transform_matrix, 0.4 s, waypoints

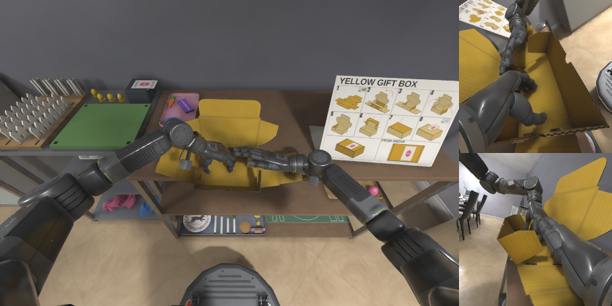R 437 -77 842, -15 69 -70, 40 69 60, 29, tips 55 104 74, 27 143 97, 4 153 102, -17 144 98, -37 125 83. L 460 42 837, 1 -1 -100, -14 99 -1, 64, tips 14 -9 124, 20 -87 126, 4 -88 125, -12 -89 122, -27 -91 109. Base. Head 0 49. Camera 78 0 1396, 64 0 -77, 1 -100 0
right matrix: -0.904 0.402 -0.147 0.437 0.195 0.693 0.694 -0.077 0.380 0.599 -0.705 0.842; gripper: 0.029; thumb: 0.055 0.104 0.074; index: 0.027 0.143 0.097; middle: 0.004 0.153 0.102; ring: -0.017 0.144 0.098; little: -0.037 0.125 0.083
left matrix: -0.989 -0.145 0.008 0.460 -0.145 0.989 -0.008 0.042 -0.007 -0.009 -1.000 0.837; gripper: 0.064; thumb: 0.014 -0.009 0.124; index: 0.020 -0.087 0.126; middle: 0.004 -0.088 0.125; ring: -0.012 -0.089 0.122; little: -0.027 -0.091 0.109
base: 0.000 0.000 0.000
head: 0.006 0.854

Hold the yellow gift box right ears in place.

right matrix: -0.886 0.427 -0.178 0.435 0.197 0.696 0.690 -0.076 0.419 0.577 -0.701 0.831; little: -0.042 0.122 0.084
left matrix: -0.990 -0.143 0.000 0.458 -0.143 0.990 0.000 0.046 0.000 0.000 -1.000 0.824; gripper: 0.067; thumb: 0.015 -0.006 0.124; index: 0.021 -0.087 0.126
head: 0.004 0.852
